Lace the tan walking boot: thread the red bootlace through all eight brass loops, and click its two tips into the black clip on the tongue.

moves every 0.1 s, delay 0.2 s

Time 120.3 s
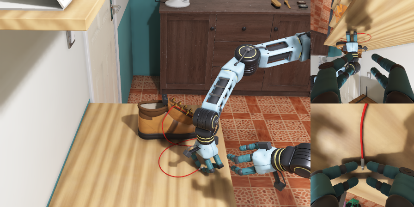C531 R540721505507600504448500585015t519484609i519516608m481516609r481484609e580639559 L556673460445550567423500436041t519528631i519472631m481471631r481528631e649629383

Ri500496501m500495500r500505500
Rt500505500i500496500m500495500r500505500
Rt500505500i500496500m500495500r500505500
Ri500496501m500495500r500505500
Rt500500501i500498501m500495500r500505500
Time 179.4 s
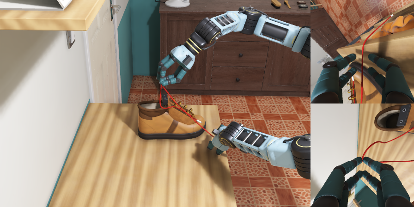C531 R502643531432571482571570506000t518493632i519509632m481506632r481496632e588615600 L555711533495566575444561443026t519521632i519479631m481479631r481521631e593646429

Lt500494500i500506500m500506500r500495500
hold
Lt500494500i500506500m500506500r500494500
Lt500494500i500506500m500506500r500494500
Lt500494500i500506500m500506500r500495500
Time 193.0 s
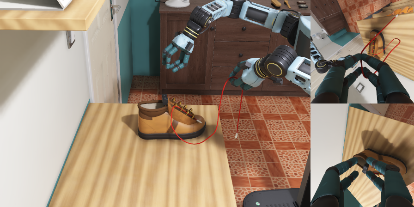C531 R511654583446582479578557526017t518483631i519517631m481517631r481483631e586616656 L562637518468561572465563431000t518503632i519492632m481495632r481505632e642622437

L502499493 B500494500
L502500494 B500495500
L502499496 B500496500
hold
L501499499 B500498500
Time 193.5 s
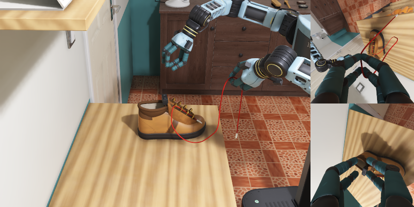C531 R511654586446582479578557526017t518483631i519517631m481517631r481483631e585616659 L562637518468561572465563431000t518503632i519492632m481495632r481505632e644623440

L501500499
hold
hold
hold
hold
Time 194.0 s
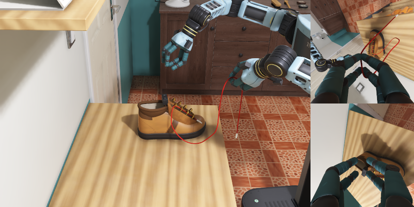C531 R511654587446582480578557526017t518483631i519517631m481517631r481483631e585616660 L562637518468561572465563431000t518503632i519492632m481495632r481505632e644623441

hold
hold
hold
hold
hold
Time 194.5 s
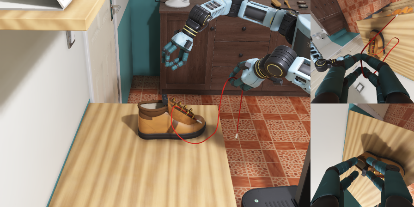C531 R511654587446582480578557526017t518483631i519517631m481517631r481483631e585616660 L562637518468561572465563431000t518503632i519492632m481495632r481505632e644623441

hold
hold
hold
hold
R502500500501498501500 L500498501
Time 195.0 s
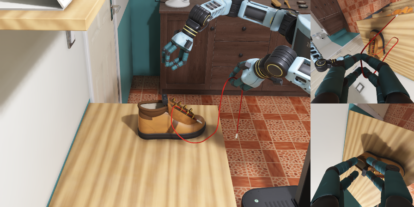C531 R511654587446582480578557526017t518483631i519517631m481517631r481483631e585616660 L562637518468561572465563431000t518503632i519492632m481495632r481505632e644623441

R502500500502496502500 L498496501
R503501499504492504500 L494493502500499500500
R505501498505489506500 L490490503500498500500
R506502497507485508500 L486486503500497500500
R507502497509483509500 L482482504501497501500
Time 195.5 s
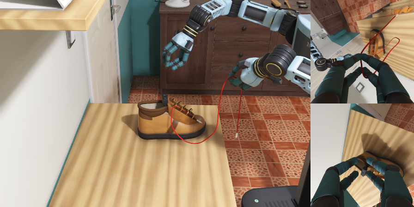C531 R511654587446581479575558531017t518483631i519517631m481517631r481483631e585617660 L561636518468561572465563431000t518503632i519492632m481495632r481505632e643622441

R507503496510481509500 L478479505501497501500
R507503496510481509500 L473476506501496501500
R507503496510480509500 L468474508501495501500
R507503496510480509500 L464473511501494501500
R507503496509481509500 L462473514501494501500
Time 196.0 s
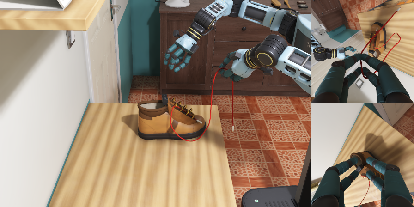C531 R513655585441577475556561556017t518483631i519517631m481517631r481483631e587617663 L552629520465560571468564430000t518503632i519492632m481495632r481505632e635618443

R507503496509481510500 L460474515501494501500
R507502496509481510500 L460476517501494501500
R507502496510481510500 L460478519501494501500e467479526
R507502496510481509500 L461480523501494501500
R507503496510481509500 L463483526501494501500
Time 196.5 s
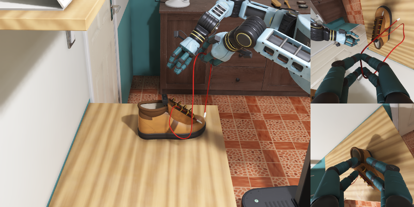C531 R516657582439573469528556578017t518483631i519517631m481517631r481483631e588618666 L535618525459560569474565429000t518503632i519492632m481495632r481505632e620610451

R507503496509480509500 L467486529501494501500
R507503496509480510500e504499505 L470488531501495501500
R506502496509481510500 L474490534501495502500
R507502496510481510500 L477493535500495502500
R507502495510481509500 L482495535500495501500
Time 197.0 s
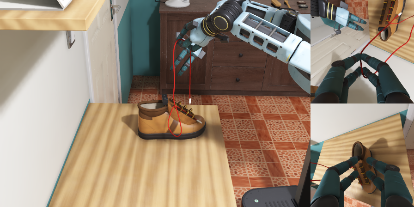C531 R518658580439570462498546589017t518483631i519517631m481517631r481483631e590619668 L520611536454559567479566428000t518503632i519492632m481495632r481505632e608602464

R507502495510480509500 L486496534501496501500
R507502495509481509500 L490498531501497501500
R507502495509481510500 L492499527501497501500
R507503495509481510500 L495499521
R506503495510481509500 L497498517500498501500
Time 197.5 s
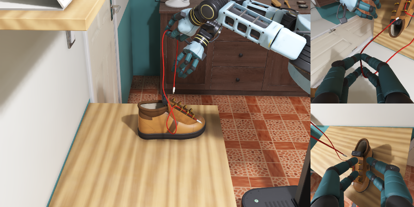C531 R521659578442567454463528589017t518483631i519517631m481517631r481483631e591619669 L510608552450558564483566427000t518503632i519492632m481495632r481505632e600598477

R506503495510481509500 L498499511
R506502495509482509500 L499499507
R506501496508485508500
R505501497506488506500
R503500498504492503500 L502500500
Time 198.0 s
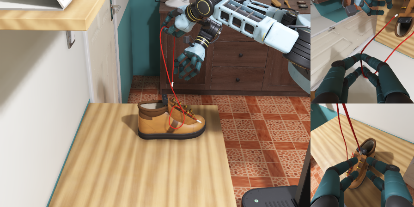C531 R523661576446567449438510578017t518483631i519517631m481517631r481483631e592619670 L508608559448558563484566426000t518503632i519492632m481495632r481505632e598597483

hold
hold
hold
hold
hold
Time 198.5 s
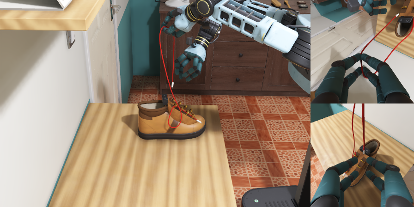C531 R524661575449567446427500569017t518483631i519517631m481517631r481483631e592619670 L508608560448558563484566426000t518503632i519492632m481495632r481505632e598597483

R502499499500500501500
hold
hold
R501500500
hold
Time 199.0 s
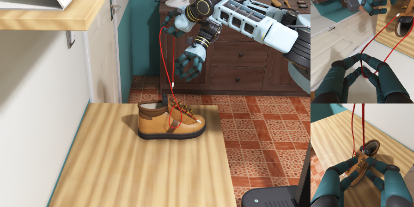C531 R524661575449567446427500569017t518483631i519517631m481517631r481483631e592619670 L508608560448558563484566426000t518503632i519492632m481495632r481505632e598597483

hold
hold
hold
hold
hold
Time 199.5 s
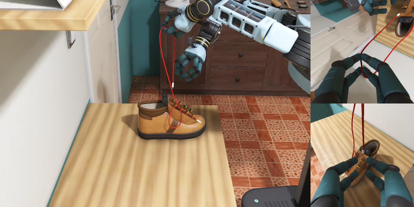C531 R524661575449567446427500569017t518483631i519517631m481517631r481483631e592619670 L508608560448558563484566426000t518503632i519492632m481495632r481505632e598597483

hold
hold
R498502497
R495505494
R491509489
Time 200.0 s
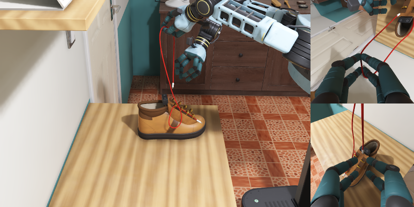C531 R524661575449567446427500569017t518483631i519517631m481517631r481483631e592619670 L508608560448558563484566426000t518503632i519492632m481495632r481505632e598597483

R488511486e487501482
R487512485
R488512487
R492510490
R495507493
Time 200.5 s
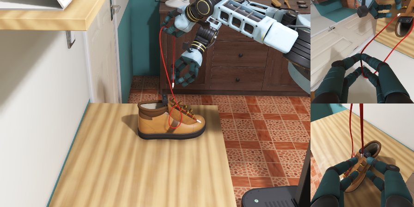C531 R519665570449567446427500569017t518483631i519517631m481517631r481483631e588620665 L508608560448558563484566426000t518503632i519492632m481495632r481505632e598597483

R498504496
hold
hold
R501499500
Rt500505500i500495500m500494500r500506500
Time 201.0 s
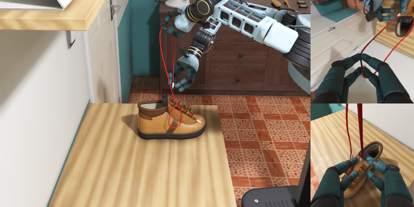C531 R517669567449567446427500569017t518483631i519517631m481517631r481483631e585621661 L508608560448558563484566426000t518503632i519492632m481495632r481505632e598597483

hold
Rt500505500i500495500r500506500
Rt500505500i500495500m500494500r500506500
Rt500505500i500495500m500494500r500506500
Rt500505500i500495500m500494500r500506500
Rt500502499i500496498m500497498r500504498
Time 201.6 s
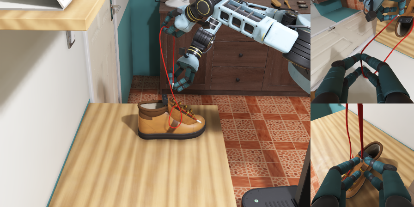C531 R516668567449567446427500569006t518489631i519511631m481511631r481490631e585621661 L508608560448558563484566426000t518503632i519492632m481495632r481505632e598597483

Rt500506497i500489495m500491495r500510495
Rt500510494i500482490m500484490r500516490
Rt500512494i500481490m500482490r500517490
Rr500517490
hold
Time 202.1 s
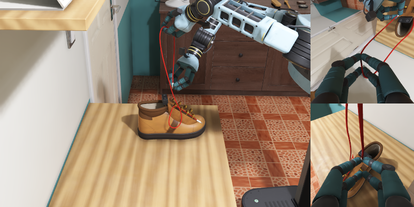C531 R516668568449567446427500569001t518492631i519509631m481506630r481495630e585621661 L508608560448558563484566426000t518503632i519492632m481495632r481505632e598597483

Rt500508497i500487494m500488494r500512494
Rt500504499i500492497m500493497r500507497
hold
Rt500505498
hold
hold
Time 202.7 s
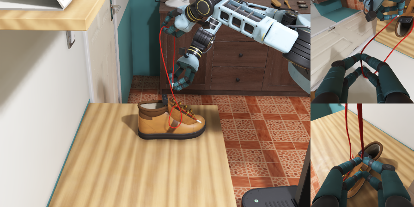C531 R516668568449567446427500569001t518491631i519509631m481506630r481494630e585621661 L508608560448558563484566426000t518503632i519492632m481495632r481505632e598597483

R501500500501501498500 L501500499
R501500499502503496500 L500501498
R501500499503507492500 L499504496
R501501498505510488500 L497506494
R501502498506512484500 L497508493
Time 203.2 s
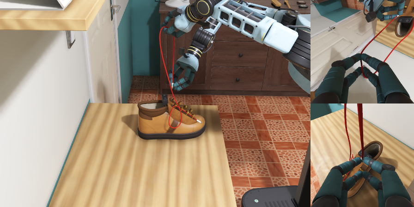C531 R516669568450568447428501570001t518491631i519509631m481506630r481494630e585621661 L508608560448558563484566426000t518503632i519492632m481495632r481505632e598597483

R502502497507512483500 L496508492
R502502497507513483500 L496509493
R501503498507513483500 L496510493
R501504498507513483500 L496511494
R501506498507513483500 L496513495
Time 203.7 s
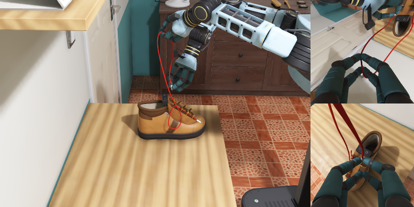C531 R517670567459583461442509581001t518491631i519509631m481506630r481494630e581617652 L505612557448558563484566427000t518503632i519492632m481495632r481505632e597599482

R501507498507513483500 L495514497
R500507498507513483500 L495514499
R500507498506512484500 L495514502
R500508498506510486500 L495513504
R500508499504507490500t500506498i500490496m500491496r500509496 L495511505
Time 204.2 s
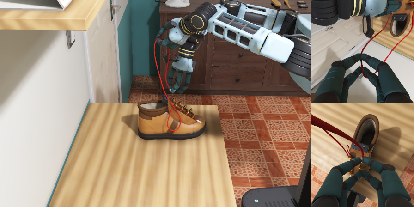C531 R517673566477594477463514592001t518491631i519509631m481506630r481494630e577617639 L503618555448558563484566427000t518503632i519492632m481495632r481505632e596602481

R499508500503504495500 L494510506
R498507500 L494509506
R498507500501501500500 L495507506
R498505501 L497504504
Rt500505498i500491497m500492497r500508497 L499502503
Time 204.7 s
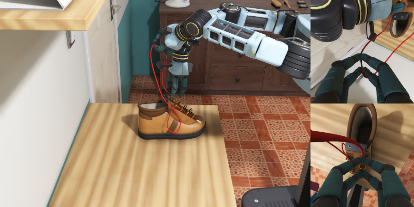C531 R516677566489598484474513596001t518492631i519509631m481506630r481494630e576619630 L500623557448558563484566427000t518503632i519492632m481495632r481505632e594605484

hold
hold
hold
hold
hold
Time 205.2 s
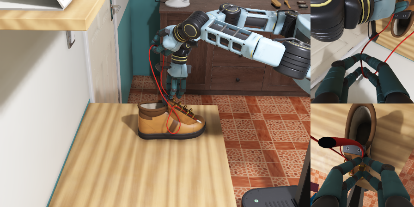C531 R515678566489598484475512596001t518492631i519509631m481506631r481494631e576620629 L498624558448558563484566427000t518503632i519492632m481495632r481505632e593606485

R502500500 L502501500
R504501500 L502503500
R506503501 L502505501
R507504501 L502506501
R507504501 L502507502
R506504501 L502507501
L502505501
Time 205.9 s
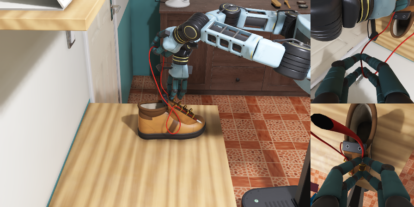C531 R516679566489598484475512596001t518492631i519509631m481506631r481494631e576620630 L498626558448558563484566427000t518503632i519492632m481495632r481505632e593606485

R503501501t500504498i500493497m500494497r500506497
Rt500501499i500498499m500498499r500502499
Rt500499500i500501500m500501500r500499500
Rt500497500i500503500m500503500r500497500
Rt500495500i500505500m500505500r500495500
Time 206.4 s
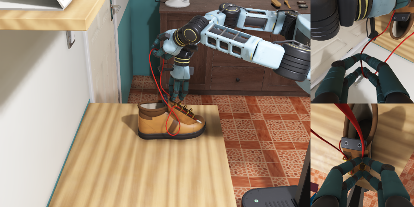C531 R518681566489598484475512596002t518491631i519509631m481507631r481494631e576620632 L498628559448558563484566427000t518503632i519492632m481495632r481505632e593607484

Rt500494500i500507500m500507500r500492500
Rt500497500
Ri500505500
Ri500501500
Ri500499500
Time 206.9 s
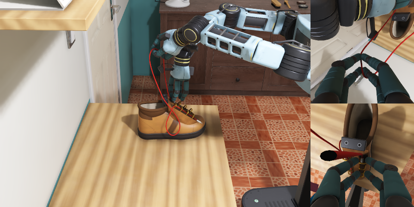C531 R518681566489598484475512596014t518485631i519515631m481513631r481487631e576620632 L498628559448558563484566427000t518503632i519492632m481495632r481505632e593607484

R502498500t500499500i500499500m500501500r500499500
hold
R502497501t500497500i500502500m500503500r500497500
R502496501
R503494502
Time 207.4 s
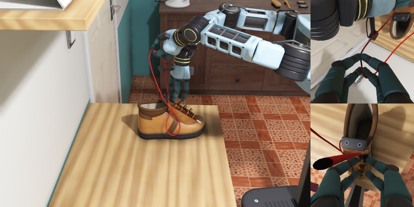C531 R518680566489598484475512596015t518484631i519516631m481515631r481484631e576620632 L498628559448558563484566427000t518503632i519492632m481495632r481505632e593607484

R504491502 L501500500
R505488503 L500500500
R506488503499500504500 L498500501
R508488503499501508500t500498500i500502500m500502500r500498500 L496500501
R509491503498502514500e506485522 L495501501
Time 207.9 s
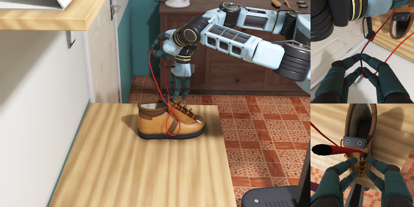C531 R519678567489598484475512596020t518482631i519518631m481518631r481482631e576619633 L498628558448558563484566427000t518503632i519492632m481495632r481505632e593607484

R511493502498502517500m500502500 L493502500
R512495501497502520500 L492502500
R512495501497502522500 L491502499
R512495500497502522500 L490502499
R512495500498502522500 L490503499
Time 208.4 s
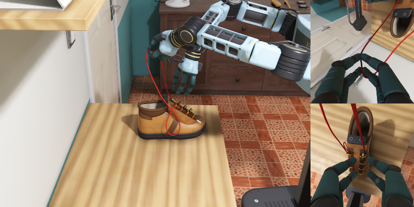C531 R522674568468593483475509596023t518480631i519520631m481520631r481480631e579613642 L495629559448558563484566427000t518503632i519492632m481495632r481505632e591608488

R512496500498502522500 L490503500
R511497501498502522500 L491503500
R511496501497502523500 L491503500
R511496500497502522500 L492503500
R511497500497502521500 L493503499
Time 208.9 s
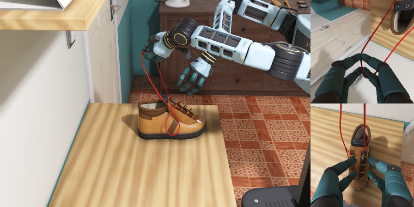C531 R526672568438576482476504597024t518480631i519520631m481520631r481480631e582609648 L490630558448558563484566427000t518503632i519492632m481495632r481505632e588611493

R509497499498502518500 L495502500
R507497499498501514500 L497502500
R504498499499501508500 L499501500
hold
hold
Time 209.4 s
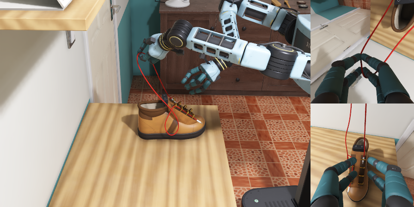C531 R529670568419556481478500597024t518480631i519520631m481520631r481480631e581611648 L487632559448558563484566427000t518503632i519492632m481495632r481505632e587613499

R501499500500500501500
L502499500
hold
hold
hold
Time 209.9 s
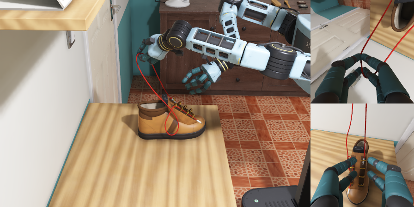C531 R529669567416551481478500598024t518480631i519520631m481520631r481480631e581611648 L486632558448558563484566427000t518503632i519492632m481495632r481505632e587613499

hold
hold
L503500500
L505501500
L506503499
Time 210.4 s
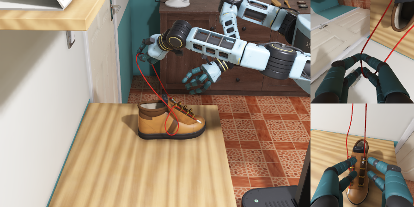C531 R529669568416551481478500598024t518480631i519520631m481520631r481480631e581611648 L486632558448558563484566427000t518503632i519492632m481495632r481505632e587613500

L507504499
L508504499
L508504500
L508504500
L508505500
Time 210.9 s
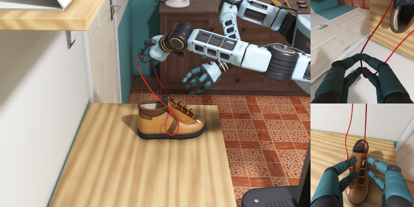C531 R529669568416551481478500598024t518480631i519520631m481520631r481480631e581611648 L487633558448557563484566427000t518503632i519492632m481495632r481505632e587613496

L508505499
L508505500
L508504499
L508504500
L507504500
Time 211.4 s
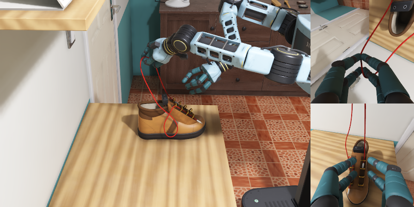C531 R529669568416551481478500598024t518480631i519520631m481520631r481480631e581611648 L490635558448557563484566426000t518503632i519492632m481495632r481505632e588613491

L506504500
L505503500
hold
hold
hold
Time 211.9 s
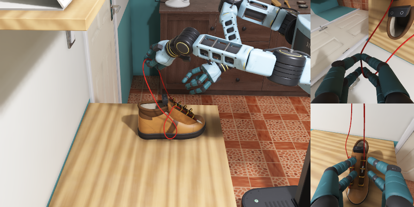C531 R529669568416551481478500598024t518480631i519520631m481520631r481480631e581611648 L492638558448557563484566427000t518503632i519492632m481495632r481505632e589613488

hold
hold
hold
hold
hold
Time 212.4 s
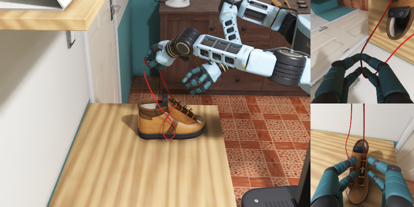C531 R529669568416551481478500598024t518480631i519520631m481520631r481480631e581611648 L493638558448558563484566427000t518503632i519492632m481495632r481505632e589613488

hold
L502500500
L503501500
L503503500
L504504500
L504505501
L505506501
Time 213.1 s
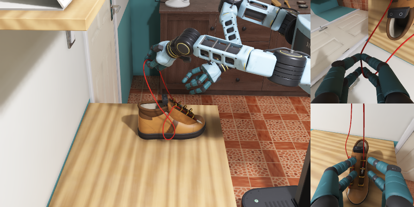C531 R529669568416551481478500598024t518480631i519520631m481520631r481480631e581611648 L493638558448558563484566426000t518503632i519492632m481495632r481505632e590613487

L505507501
L505507500
L504507500
L504507500
L504508500
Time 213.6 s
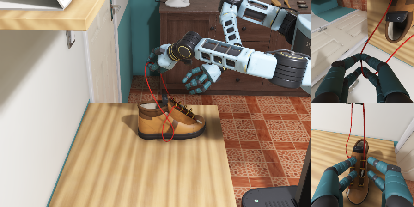C531 R529669568416551481478500598024t518480631i519520631m481520631r481480631e581611648 L494641558448557563484566427000t518503632i519492632m481495632r481505632e590614486

L505507500
L505507501
L505507501
L504507500
L504507500
